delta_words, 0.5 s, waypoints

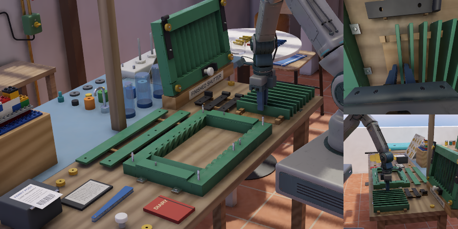R 268 788 1836, 0 100 1, 56 0 83, 18. Base. Camera 1608, -2 40 92, 100 6 0

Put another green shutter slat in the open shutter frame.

R up 12 close 18 B500500500
